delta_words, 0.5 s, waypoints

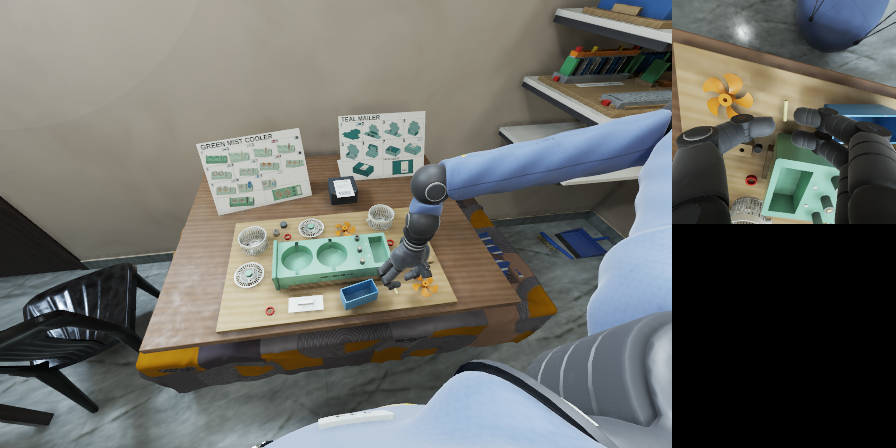R 200 710 422, -2 100 -1, -95 -2 -30, 20, tips 0 -22 159, 15 20 160, -15 20 160. Base. Head -18 47. Camera 1598, 0 73 68, 100 0 0

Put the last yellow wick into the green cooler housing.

R right 1 down 70 away 1 tipaway 0 open 1t500500500i500500500m500500500 B500500500
